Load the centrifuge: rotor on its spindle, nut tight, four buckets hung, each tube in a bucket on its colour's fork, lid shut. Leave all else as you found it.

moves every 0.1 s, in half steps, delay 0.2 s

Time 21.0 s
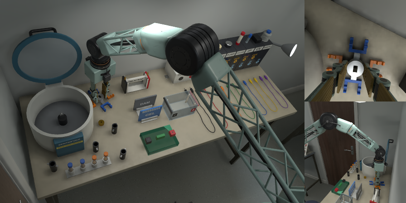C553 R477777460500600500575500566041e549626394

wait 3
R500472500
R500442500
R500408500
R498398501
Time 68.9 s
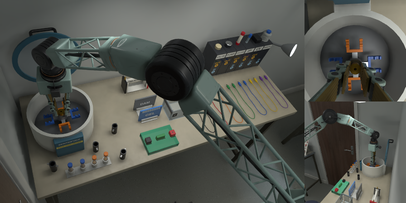C553 R440754417500600500599500514026e533619365

R500500497500584500500
R500500497500584500500
R500500500499586498500
R500500500499586498500
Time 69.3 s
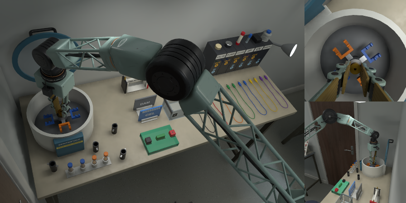C553 R440754417500600500589500454026e533619365

R503502500500588500500
R502502499501588502500
R502500499500586500500
R502500499500586500500
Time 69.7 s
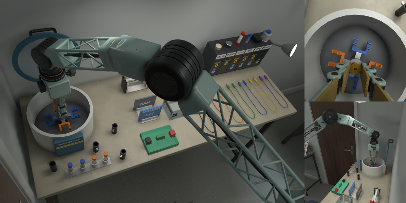C553 R440754417501600500546500411027e533619365

R502500499500588500500
R499500498500574500500
R500500500497542500500
hold
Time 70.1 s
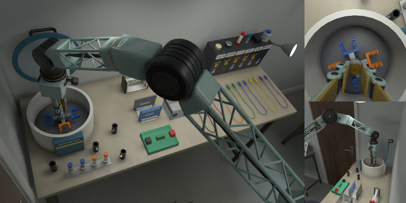C553 R440754417500600501486501401027e533619365

hold
R499500498502502499511
hold
hold
